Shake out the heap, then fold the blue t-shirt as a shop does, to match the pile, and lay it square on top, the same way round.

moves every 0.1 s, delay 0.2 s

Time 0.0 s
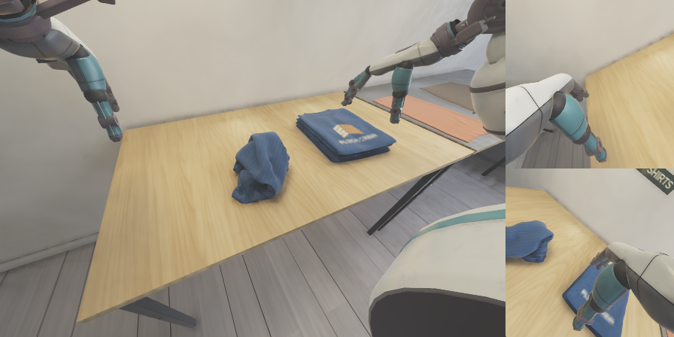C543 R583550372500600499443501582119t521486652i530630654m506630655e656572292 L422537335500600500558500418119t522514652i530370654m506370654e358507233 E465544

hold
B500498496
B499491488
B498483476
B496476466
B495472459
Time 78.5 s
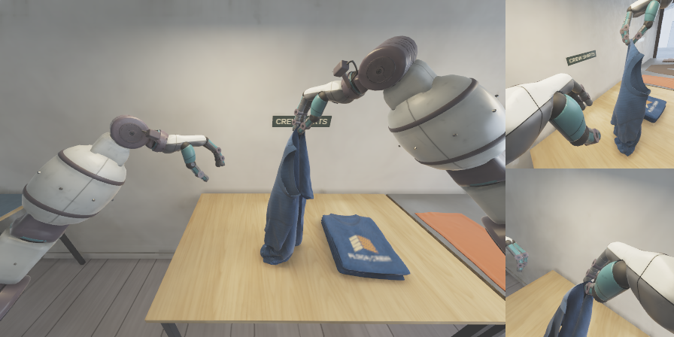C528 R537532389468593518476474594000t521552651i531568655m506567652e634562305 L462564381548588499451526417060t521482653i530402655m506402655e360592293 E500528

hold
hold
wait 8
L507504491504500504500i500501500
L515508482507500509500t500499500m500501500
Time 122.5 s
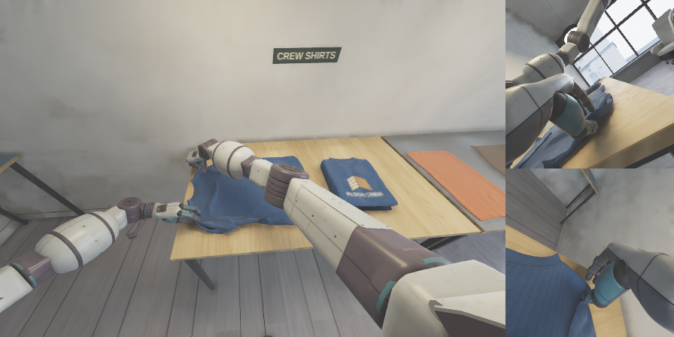C545 R420673434505592538404494526027t521534653i530582654m506582654e522594333 L429672348563577512423564495026t521465653i530419655m506419655e347603248 E495545

Rt500498500i500502500m500501500 Lt500501500i500499500m500499500
Rm500502500 Lt500502500i500498500m500498500
Ri500502500
Lt500502500
R499500500 L499500500
R496499499 L495499500
R493498499t501499500i500501500m500501500e494493502 L489497500t500501500i500499500m500499500
R490495498e493490503 L485495499
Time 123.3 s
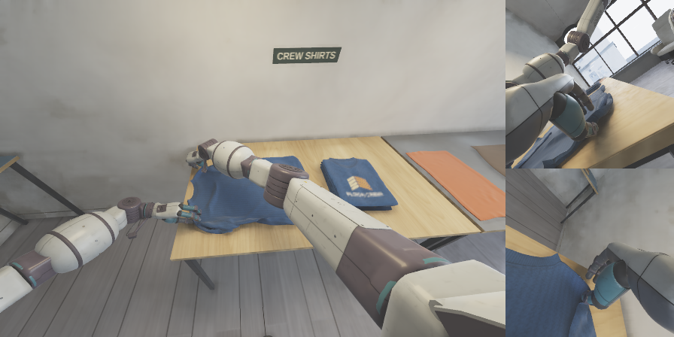C545 R419672433505592538404494526029t521533653i530583655m506583654e521594333 L428672348563577512423564495030t521467653i530417655m506417655e346602248 E495545

R490492497t500498500i500501500m500501500e494490503 L483493499m500499500
R491491496i500501500m500501500e498490505 L482491498499499501500t500501500i500499500m500499500
R493487498t500498500i500501500m500501500e502487508 L482487498498497503500m500499500
R496482496i500501500m500501500 L484483499496495504500t501502500i500499500m500499500
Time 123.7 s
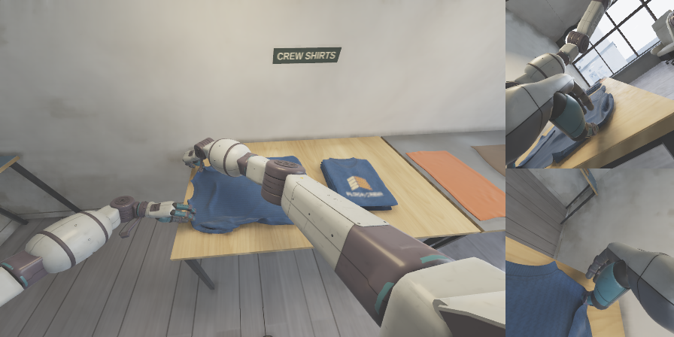C545 R415669433505592538404494526032t521532653i530584655m506584654e519590334 L420669348562577512423563494032t521468653i530416655m505416655e344599246 E495545

R498478496i500501500m500501500 L486480499496495505500i500499500
R499478495t500499500i500501500m500501500 L490480499496495505500i500499500m500499500
R500480495i500501500m500501500 L493482499497496504500t500501500i500499500m500499500
R501483496 L495485499498497503500
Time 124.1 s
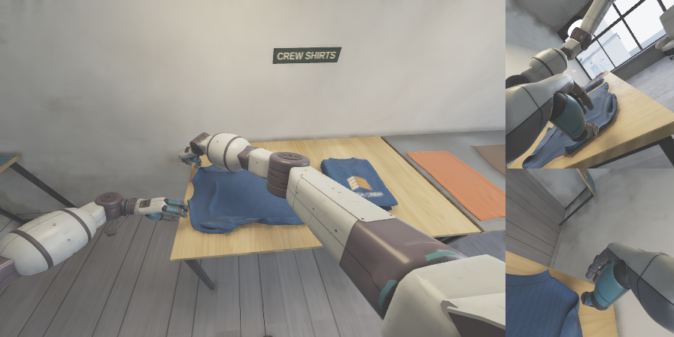C545 R414660431505592538404494527035t521531653i530585655m506586654e523585338 L414660347555582512419557484035t522470653i530415655m505415655e338590242 E495545

R502486497 L497488500498497503500
R509491498499501500500 L499492501498497502500
R515494498499502500500t500499500m500501500 L500495501499497501500t500501500i500499500m500499500
R518496498498502501500e522498504 L500497501499497501500
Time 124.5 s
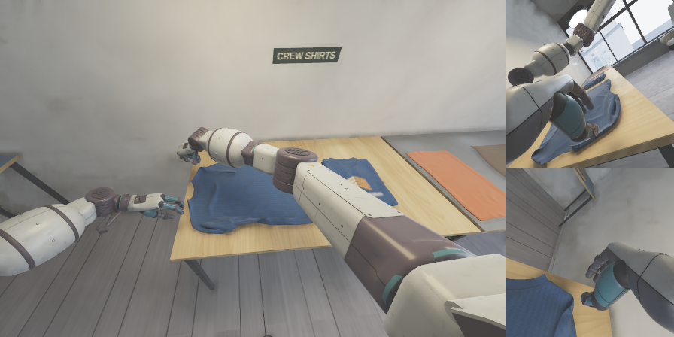C545 R416655429505592538404495527035t521530653i530586655m506586654e529583340 L413656347552585512418553479036t522470653i530414655m505414655e336584240 E495545

R520496498498503501500 L500496501499497501500
R521495498499503501500 L500495501499497501500
R521497497499503501500i500501500 L500497501499497502500
R524496497498503501500 L500496501499496502500
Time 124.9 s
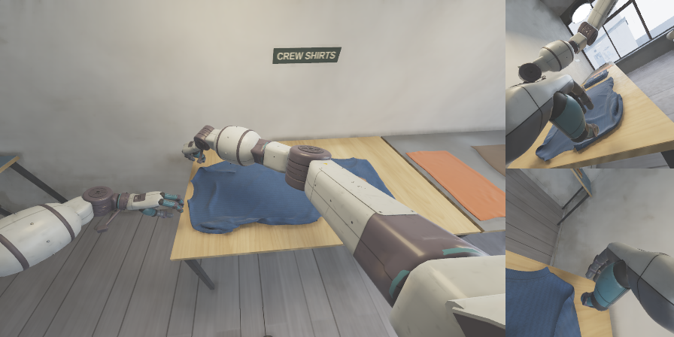C545 R424653428506593536405494531036t521530653i530586655m506587654e540583341 L413655348550586513418551474037t521471653i530413655m505413655e334582239 E495545

R526494497498503500500 L500495502498495502500
R528494497498504501500 L500495501498495502500
R530494497498504501500t500499500i500501500m500501500e531498500 L500494501498496502500t500501500i500499500m500499500
R533494497497505501500e533497500 L501494501498495502500
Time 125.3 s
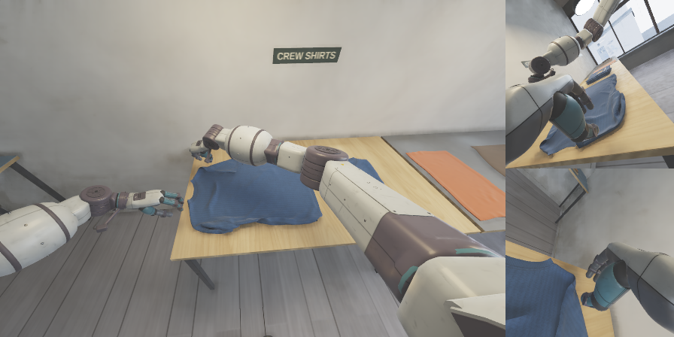C545 R437651427506594533408493537037t521530653i530587655m506587654e552584341 L413653349545588513418547467037t521471653i530413655m505413655e333579237 E495545

R531493497498505501500e531497499 L501494502499495502500
R519497497e518500498 L500496501499497501500
Re505499500
R499500500499500500500
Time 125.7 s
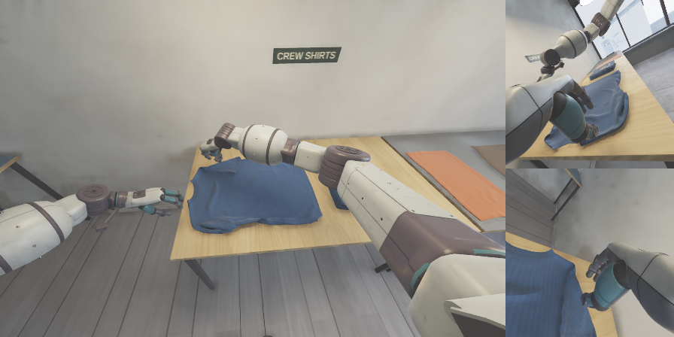C545 R447648425507595531410492542039t521529653i530588655m506588655e564584341 L413650349543589514419545461039t521471653i530412655m505412655e331576237 E495545

hold
hold
hold
hold
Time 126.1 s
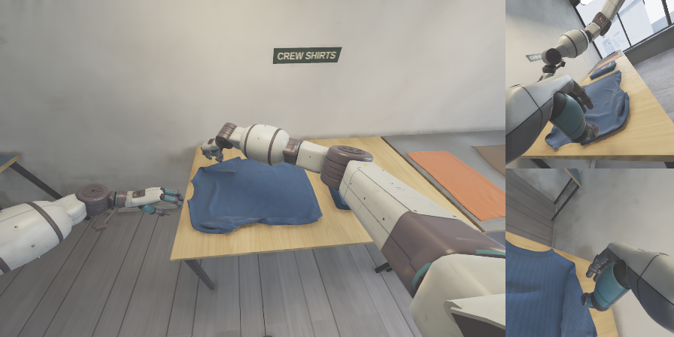C545 R447648425507595531410493542039t521529653i530588655m506588655e565583341 L413650349543589514419545461039t521471653i530412655m505412655e332576236 E495545

R500501500
R500501500
hold
hold
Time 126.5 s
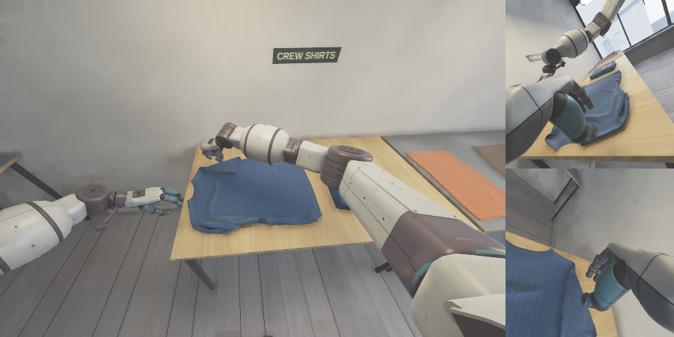C545 R447649425507595531410493542039t521529653i530588655m506588655e565583341 L413650349543589514419545461039t521471653i530412655m505412655e332576236 E495545

R503499500
R517496498499502500500t500499500 L500497501499497502500
R533492497498505501500i500501500 L500494501498495504500t500501500i500499500m500499500
R543490495498506502500 L502492501497494504500
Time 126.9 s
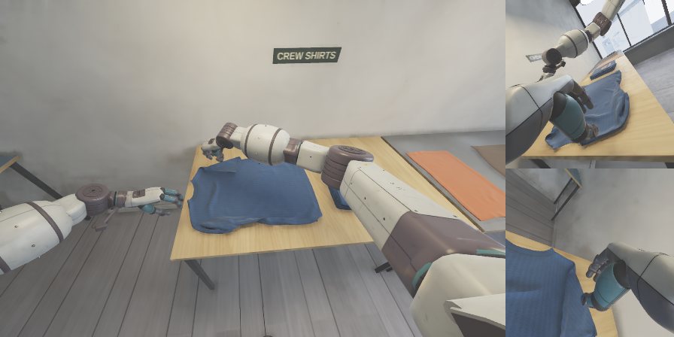C545 R453647424507595530411493544039t521529653i530588655m506588655e568583340 L413650349541590514420543458039t521471653i530412655m505412655e332575236 E495545

R546491494497506502500t500499500m500501500 L502492502497493504500
R547491495497507502500e541495490 L501491503497492504500t500501500
R548490495497507501500t501499500e541492489 L500490503497492503500t500501500
R549490494496507501500m500501500e541493487 L500491503497492503500i500499500m500499500
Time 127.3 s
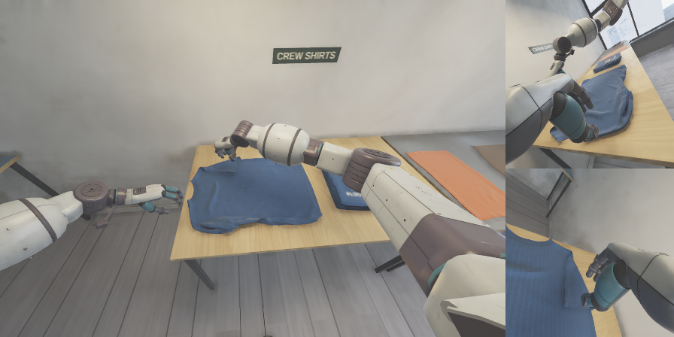C545 R470644422507596526415492552040t521528653i530589655m506589655e585583336 L412647350534593514422537449040t521472653i530412655m505412655e329569236 E495545

R550491494496507502500t500499500i500501500e541494485 L500491503497492504500t500501500
R552490494496507502500t500499500e541493483 L501490503497492504500t500501500
R553489494496507502500t500498500i500501500m500501500e540491482 L501489503497491504500
R553489494496508502500t500499500e539490480 L500490503497491504500t500501500m500499499
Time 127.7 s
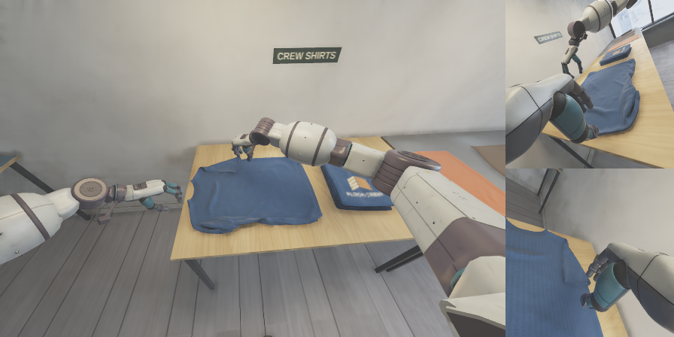C545 R492639419507598521422492562042t521527653i530589655m506589655e604580329 L413643352528595513427530438042t521473653i530411655m505411655e329564236 E495545

R553490494497508501500t500499500i500501500m500501500e537490479 L500491502497492504500
R552489494497507501500t500499500e536489478 L500491503497492504500t500501500i500499500
R551491494496507501500i500501500m500501500e534489478 L500491503497492504500t500501500m500499500
R550490495496507502500e532488478 L501491503497492504500t500502500i500498500
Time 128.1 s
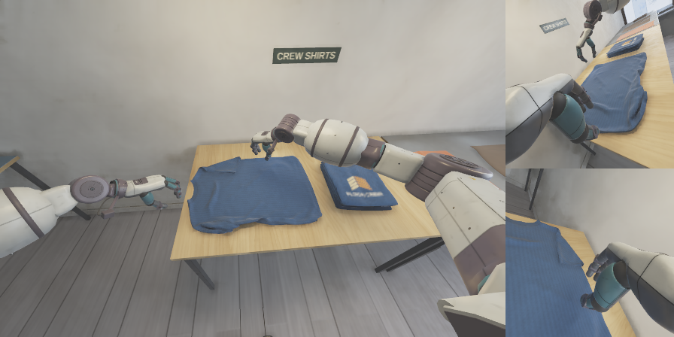C545 R515635416506599516429493570044t521526653i530590655m506590655e621576320 L412639353520597511434522428043t521474653i530410655m505410654e328560236 E495545

R549490495497507502500t500499500i500501500m500501500 L500491504497492504500m500499500
R548490495497507501500 L501491503497493504500
R545491494497506501500t500499500 L500491503497493504500m500499500
R542491495497506501500 L500492503497493503500
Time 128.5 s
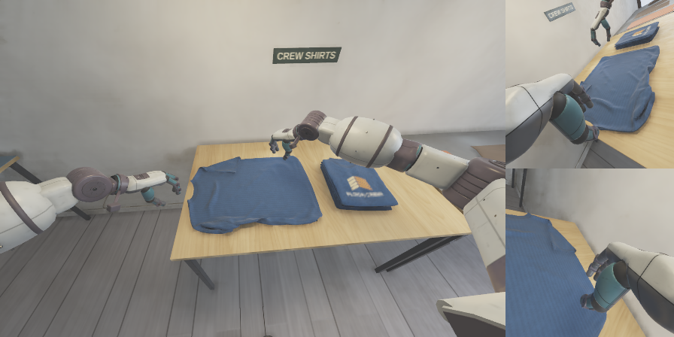C545 R539630413505599510439495579046t521525653i530591655m506591655e634571310 L412634354513599508443514419046t521475653i530409655m505409654e328559237 E495545

R541493495497506501500t500499500i500501500m500501500 L500493503497493503500
R538493496497505501500e518487482 L500494503498494503500
R536493496497505501500t500499500 L501494502498494503500t501501500i500499500m501499500
R533493497498505501500 L501494502498495503500
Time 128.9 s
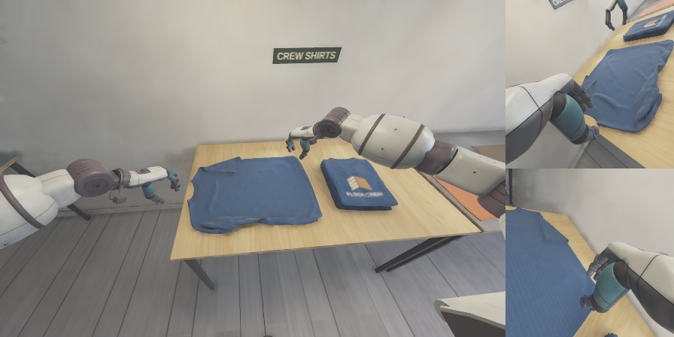C545 R557627411503600506445497584048t521524653i530592655m506592655e644566301 L412631355508600506451509413047t521475653i530409655m505408654e328560239 E495545

R531494496498504501500 L500495502498495503500e500497506
R528494497498504501500 L499495502498495502500t500501500e500497505
R526495497498504501500t500499500i500501500 L499494502499496502500
R524496497498504501500 L500496502499497502500
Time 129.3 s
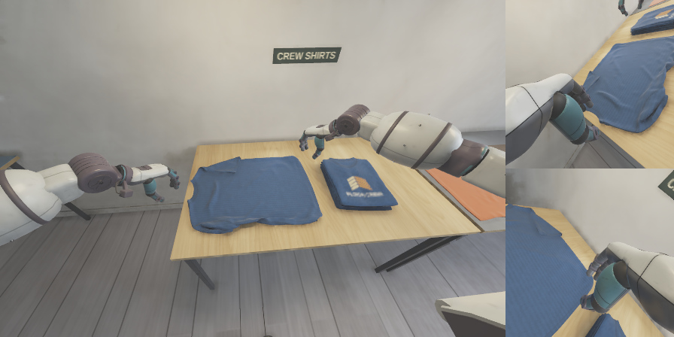C545 R570624409502600503451498587048t521524653i530592655m506592655e649562294 L412629356504600503458505409049t522476653i530408655m506408654e328559241 E495545

R523495497499503501500 L501496502499497502500
R522495498499503500500 L501496501498497502500
R520496498499503500500m500501500 L500496501498497502500i499499500m500499500
R518497498499503501500 L500497502499497502500
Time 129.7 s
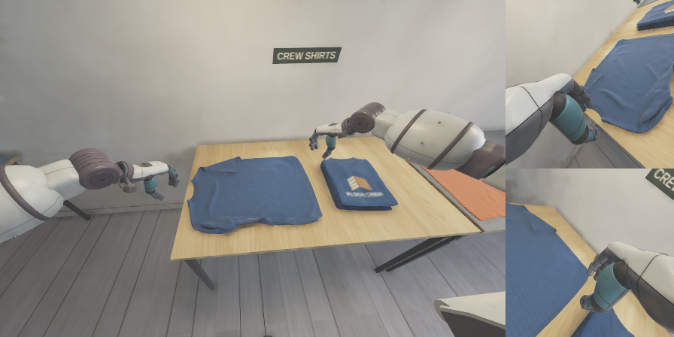C545 R579622408501600501455499589049t521523653i530593655m506592655e653560289 L412627357502600501462502408049t522477653i530408655m506408654e329560243 E495545

R516497498499502501500 L500498502499497501500
R510498499
hold
hold
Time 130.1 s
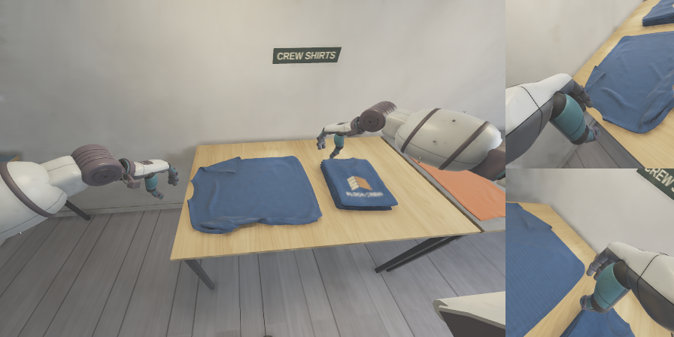C545 R585621407500600500458500591050t521523653i530593655m506593655e655559285 L412626357500600500465500406050t522477653i529407655m506407654e329560245 E495545

hold
hold
hold
hold
hold
